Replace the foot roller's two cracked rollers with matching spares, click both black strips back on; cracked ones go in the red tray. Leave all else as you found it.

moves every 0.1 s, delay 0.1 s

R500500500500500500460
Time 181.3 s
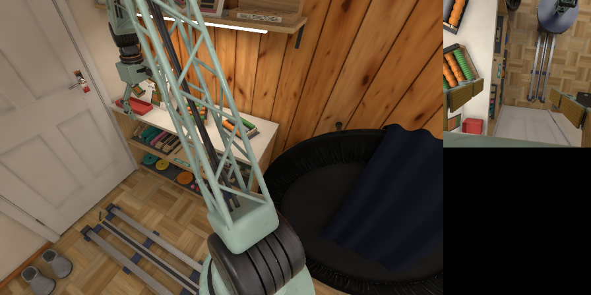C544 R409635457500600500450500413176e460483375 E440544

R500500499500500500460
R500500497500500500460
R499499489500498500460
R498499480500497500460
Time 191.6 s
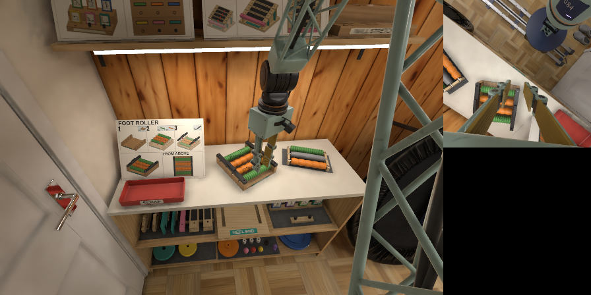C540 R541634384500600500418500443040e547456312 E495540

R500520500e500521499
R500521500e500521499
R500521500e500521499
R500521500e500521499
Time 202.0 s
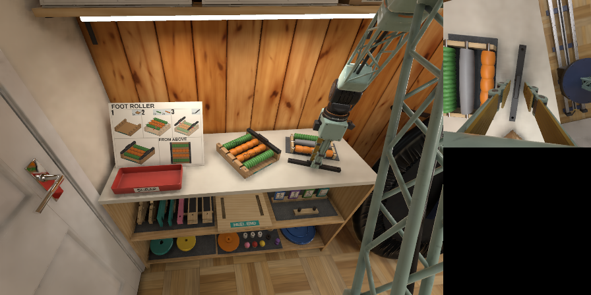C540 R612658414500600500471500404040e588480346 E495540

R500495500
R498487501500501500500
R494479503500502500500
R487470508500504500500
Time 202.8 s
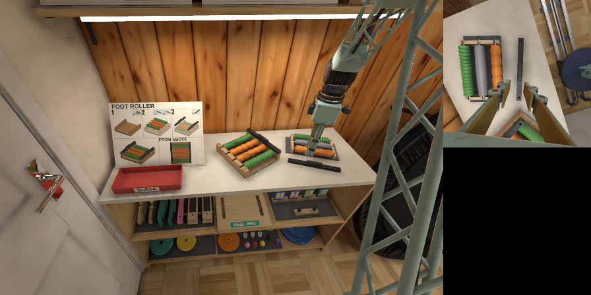C540 R599639421501600500457501410040e577473339 E495540

R454482527500515501500
R453492527500516501500
R452498527500516501500
R454504527500516501500
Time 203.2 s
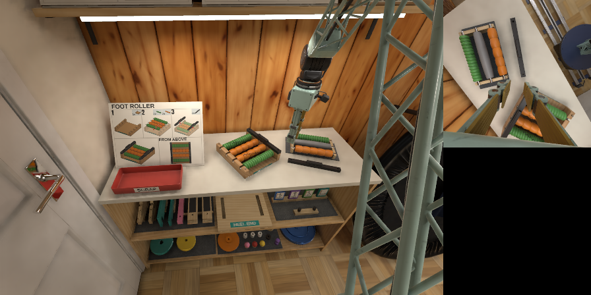C540 R580634432501600499437500422040e566474343 E495540

R454507527501515501500
R456511526501515502500
R459513524501514502500
R468513519501511501500
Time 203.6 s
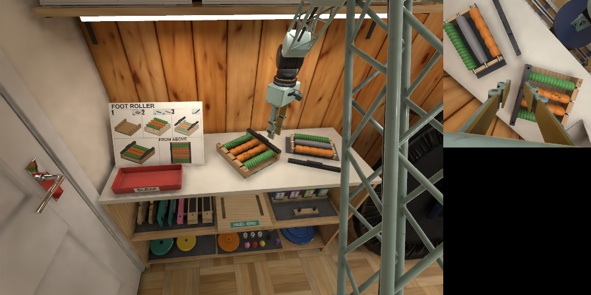C540 R562638443501600499422500438040e557480351 E495540

R476511514501507501500
R487507507502504501500
R494504504502502502500
R498502501
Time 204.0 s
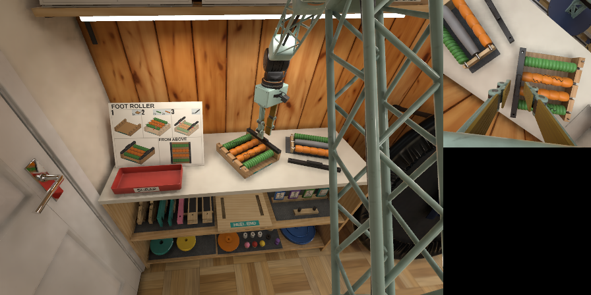C540 R555641447501600499417500444040e554483355 E495540

R500501501
hold
R500499500500500500500
hold
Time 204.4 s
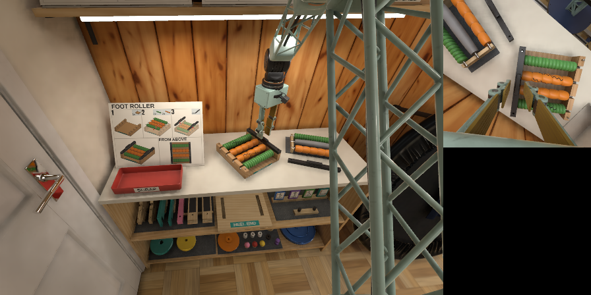C540 R555641447500600500417500444040e554483355 E495540

hold
R500501500
R499502500
R499505499
R500508499
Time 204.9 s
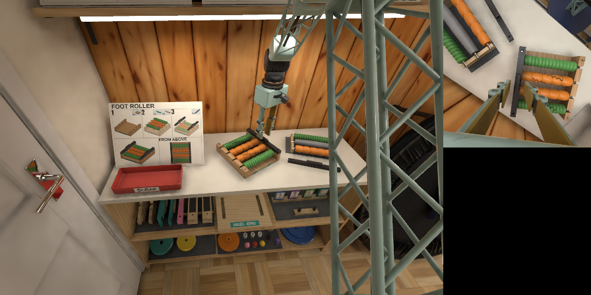C540 R555641447500600500417500444040e554483355 E495540

R500509500
R500508500
R500506500
hold
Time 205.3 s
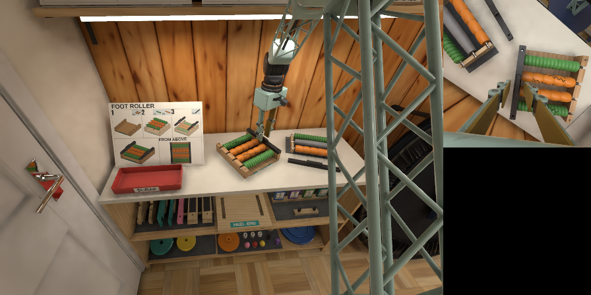C540 R555645447500600500417500444040e554485357 E495540

hold
R500500499
hold
hold
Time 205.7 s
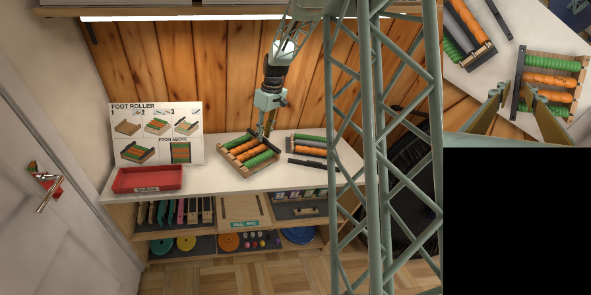C540 R555645447500600500417500444040e554485357 E495540

R500500500500500500460
hold
hold
hold
hold
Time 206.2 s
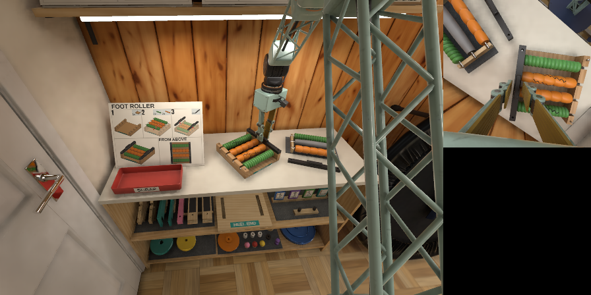C540 R555645447500600500417500444017e554485357 E495540

hold
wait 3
R500498500
R500496500
R500492500
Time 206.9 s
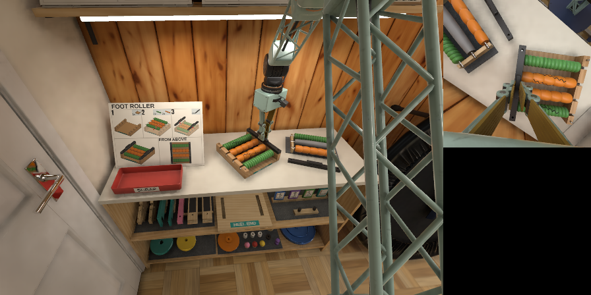C540 R555645446500600500417500444013e554484356 E495540

R500489500
R500491500
R500492500
R500495501
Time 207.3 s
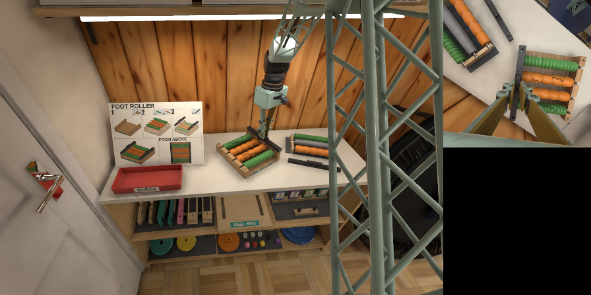C540 R555642446500600500417500444013e554483355 E495540

R500496501
hold
hold
hold
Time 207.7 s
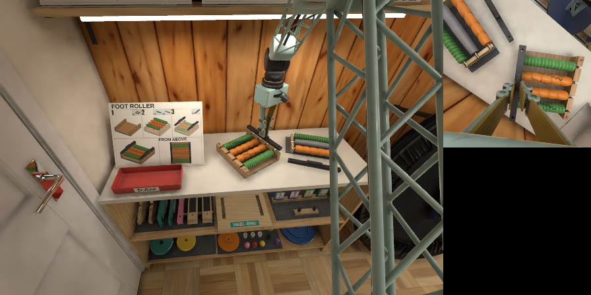C540 R555640447500600500417500444013e554482354 E495540

R500500498
R501499496500498500500
R503493490500495500500
R506487482500492500500
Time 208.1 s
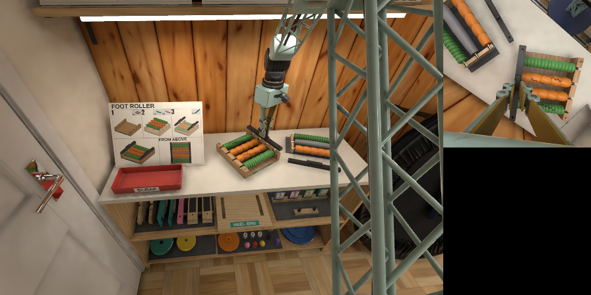C540 R555639445500600500419500441013e554481353 E495540

R509486472500488500500
R512490466500485500500
R514496460499482500500
R514498458498481500500
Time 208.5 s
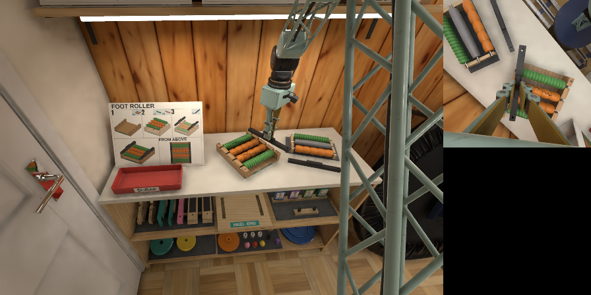C540 R560635431500600502433501426013e557473342 E495540

R514499457498481500500
R515500457498481500500
R516500458498481499500
R516501458498481499500
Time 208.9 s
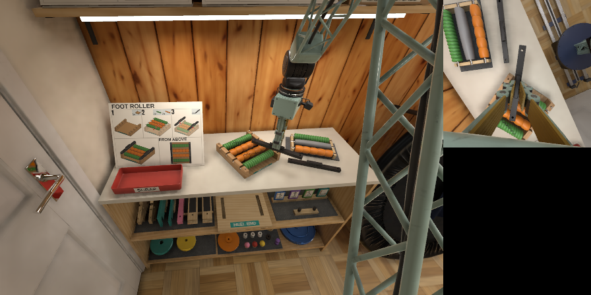C540 R566636414499600502457501410013e560466331 E495540

R516505458498481499500
R517511459498481499500
R519517460498481500500
R520521464498482499500
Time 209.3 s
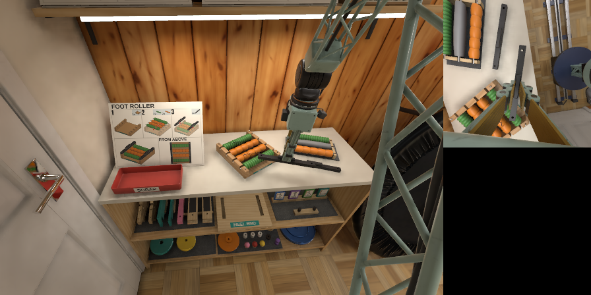C540 R573640396500600501484501401013e564462324 E495540

R518524484499484499500
R513525505499486499500
R507525514498490499500
R502525512499494499500
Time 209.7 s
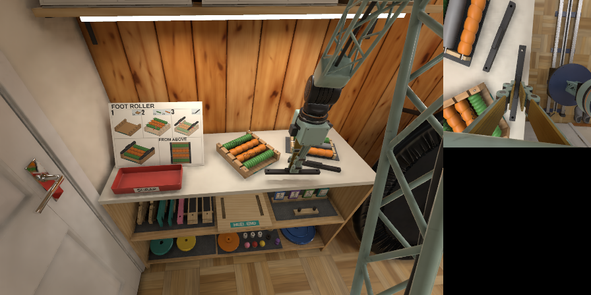C540 R579650394499600499504499400013e568467332 E495540

R500522506
R500517503
R500510500
R500505500
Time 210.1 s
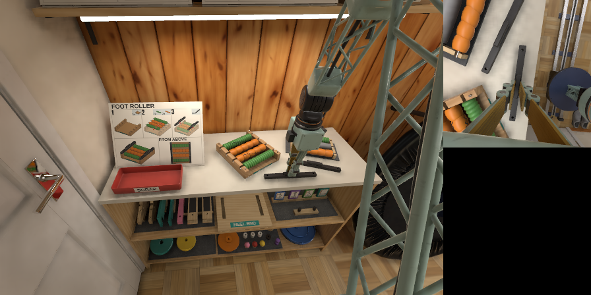C540 R579657396500600499506499400013e569471338 E495540

hold
R500501500
hold
hold
R500500500
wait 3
R500500500500500500527
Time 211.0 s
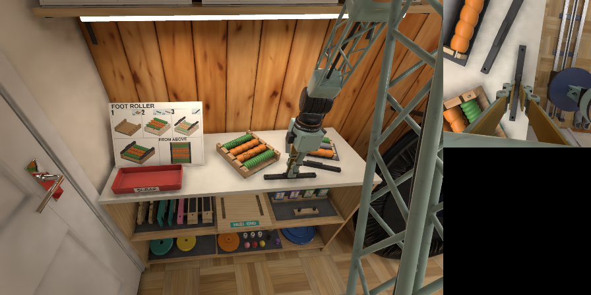C540 R579658396500600500506500400013e569471339 E495540

hold
hold
hold
hold
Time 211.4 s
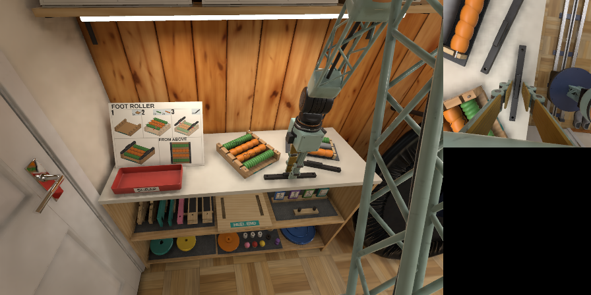C540 R579658396500600500506500400040e569471339 E495540

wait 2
R500498500
R499492501
R497483504500498500500
R494474509500496500500
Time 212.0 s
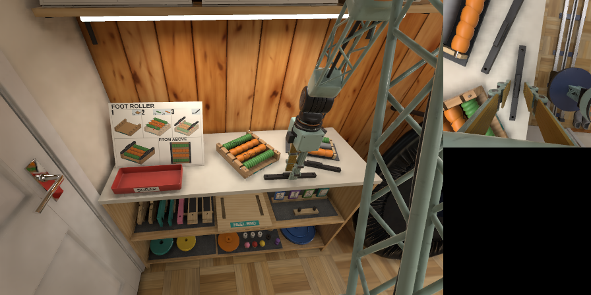C540 R579656396500600500506500400040e568469336 E495540

R488468517500493500500
R482468527500490500500
R476475536499487500500
R472484544499484501500
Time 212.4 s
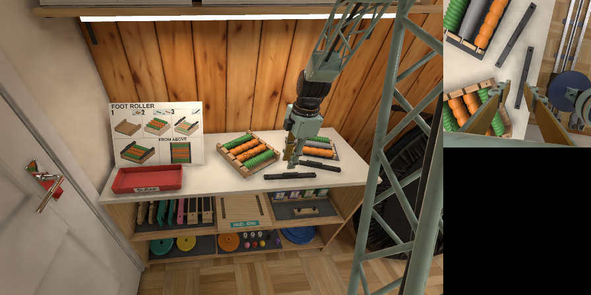C540 R573643405501600500518500402040e563466332 E495540

R469493547500483501500
R469500547501483501500
R470506545501483501500
R474509541501485501500
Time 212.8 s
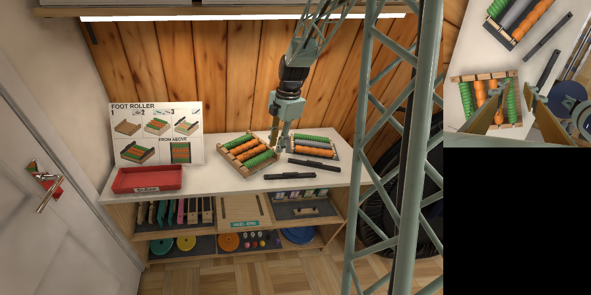C540 R561640424501600499541499409040e556473343 E495540

R479511532501488501500
R485510522502491501500
R491507513
R496504506502498501500
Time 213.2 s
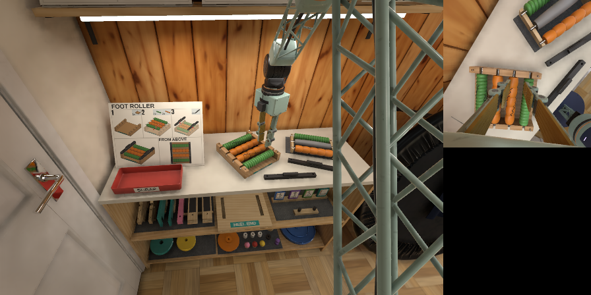C540 R552644436501600498555498417040e552479351 E495540

hold
hold
hold
R500501500
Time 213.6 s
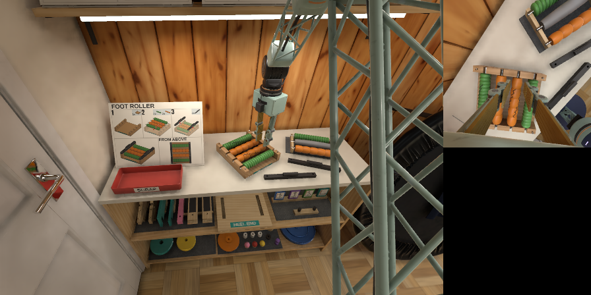C540 R552644437500600499556499417040e552479351 E495540

R500503499
R500507499
R500510499
R500514500
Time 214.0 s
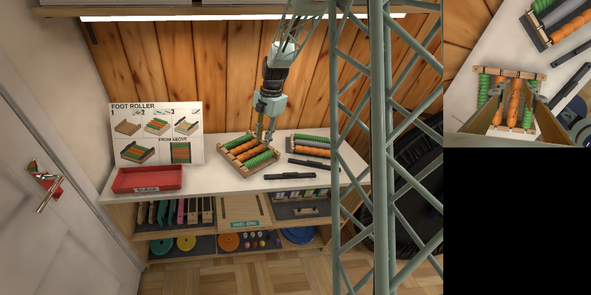C540 R552646436500600500556500417040e552480352 E495540

R500516500
R500515500
R500512500
R500507500
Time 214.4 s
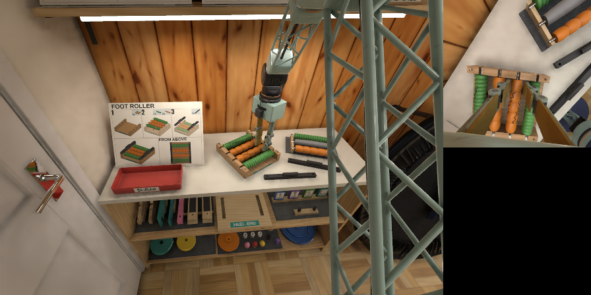C540 R552652436500600499556500417040e552483355 E495540

R500504500
hold
hold
hold
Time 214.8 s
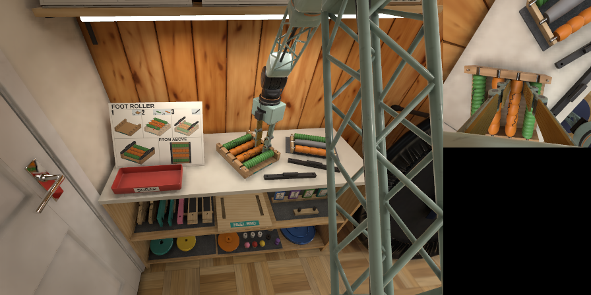C540 R552654436500600500556500417040e552483356 E495540

R500500500500500500460
hold
hold
hold
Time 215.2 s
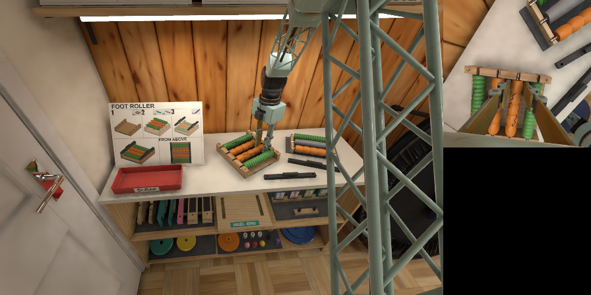C540 R552654436500600500556500417035e552483356 E495540

hold
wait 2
R500498500
R500494500
R499485500
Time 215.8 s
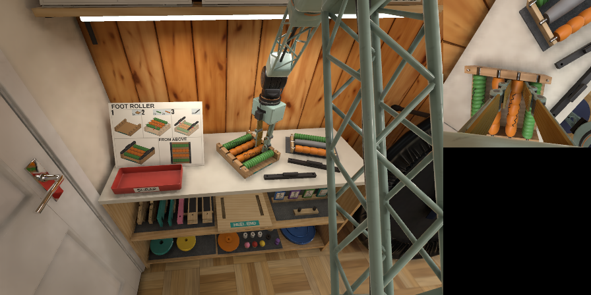C540 R552653436500600500556500417034e552483355 E495540

R499477500
R499469499
R497467498
R490471496500502501500
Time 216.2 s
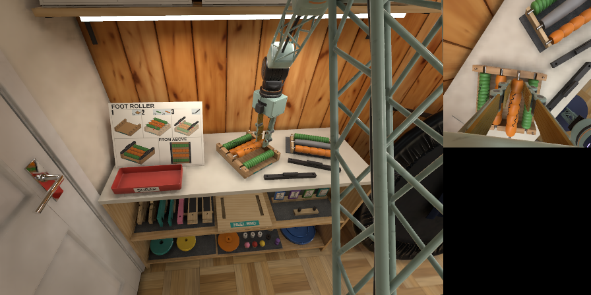C540 R551641436500600500556500417034e552477348 E495540

R481481493499504500500
R469490489499506500500
R459496485499507500500
R452499482499508500500
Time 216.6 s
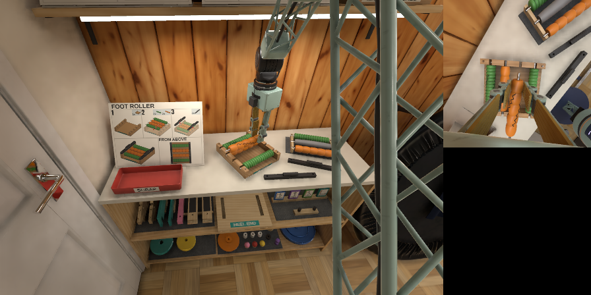C540 R539636432501600501549500413034e546473343 E495540

R449499480499509501500
R448499480499509502500
R448500480499509502500
R448500480499509502500
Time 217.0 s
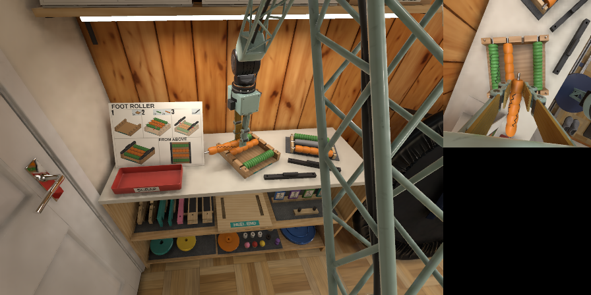C540 R521636424501600501538500408034e537472339 E495540

R448500480499509502500
R448499480499509502500
R448500480499509502500
R448500480499509502500
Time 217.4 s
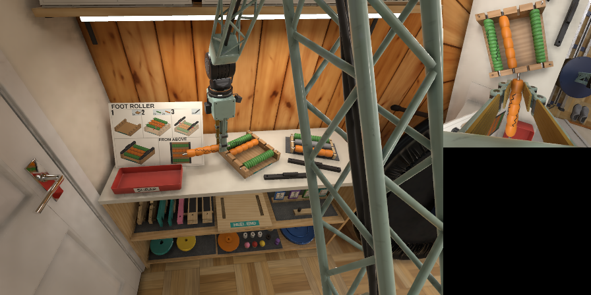C540 R496636415502600501523500403034e523470333 E495540

R448501480499510502500
R448503480499510502500
R448506480499509502500
R447510481499509502500
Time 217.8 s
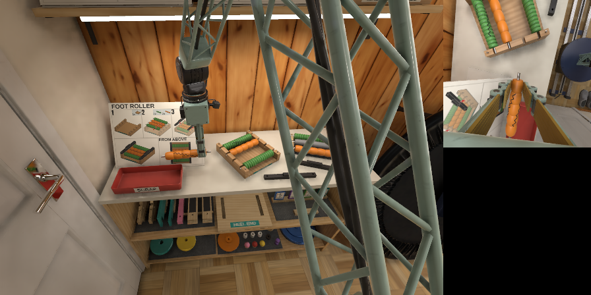C540 R474637407502600501509501400034e511471330 E495540

R447513481499509502500
R450515481499509502500
R454515482499508503500
R462512486500506503500
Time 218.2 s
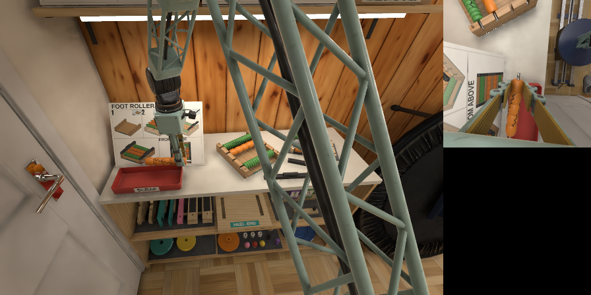C540 R454643399502600500496500400034e498475329 E495540

R472510490500505503500
R484507494
R492504497499501502500
hold
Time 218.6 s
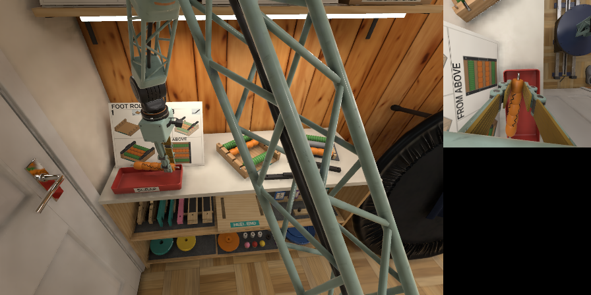C540 R445646395501600500492500400034e493477329 E495540

hold
hold
hold
R500500499
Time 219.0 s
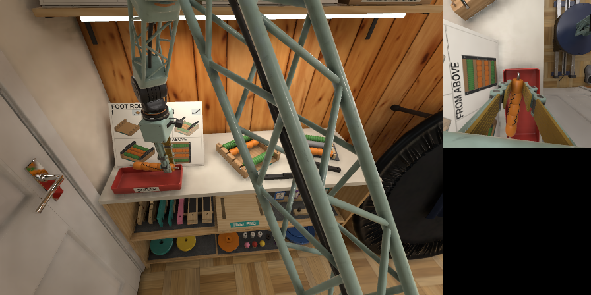C540 R445647396500600500492500400034e494477329 E495540

R500500498500499500500
R499503497501498501500
R499506497
R500510498
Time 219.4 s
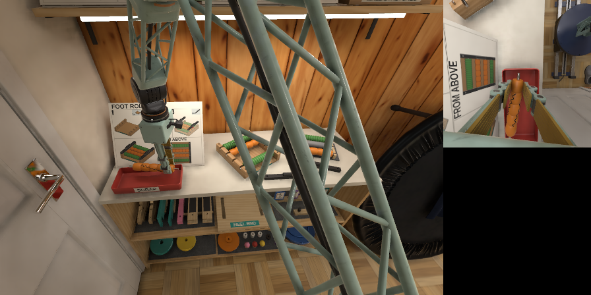C540 R445648395500600500493500400034e493477329 E495540

R500513500
R500516500
R500516500
R500514500
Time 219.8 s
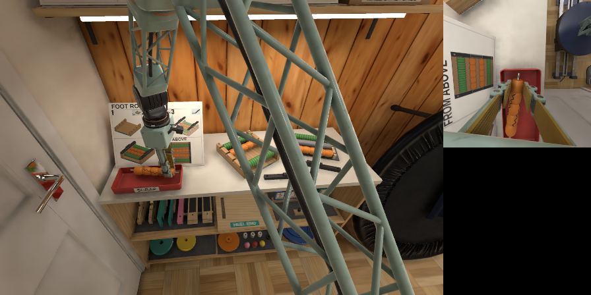C540 R445654394500600500493500400034e491481332 E495540

R500510500
R500507500
hold
R500501500
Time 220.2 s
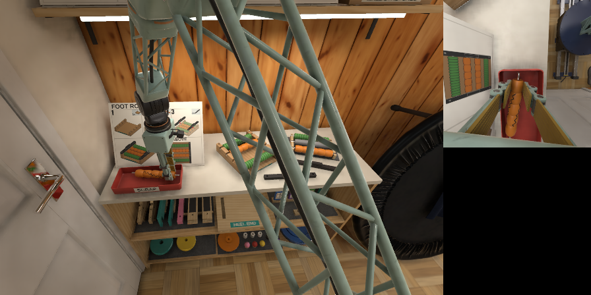C540 R445658394500600500493500400034e490482333 E495540

hold
hold
R500500500500499500510
R500500500500499500505
hold
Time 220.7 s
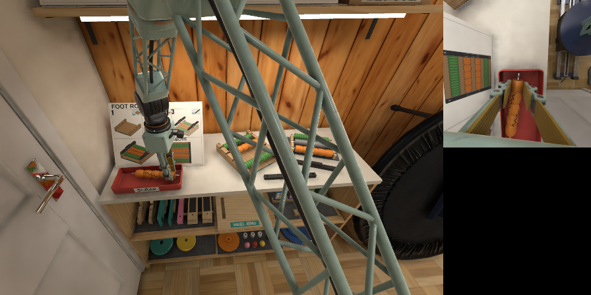C540 R445658394500600500494500400040e490482333 E495540

hold
hold
R500498500
R500495500
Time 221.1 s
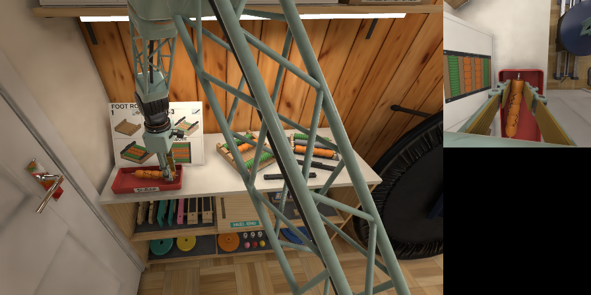C540 R445657394500600500494500400040e490482333 E495540

R500486500
R501478500
R505470500
R510468501499498500500
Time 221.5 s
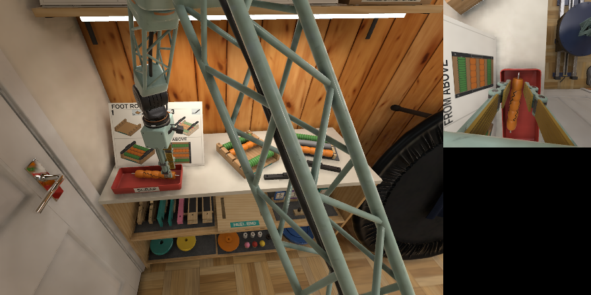C540 R446649394500600501494501400039e493478329 E495540

R521471503499495500500
R531479505499493499500
R542489507500491499500
R548496511500489499500
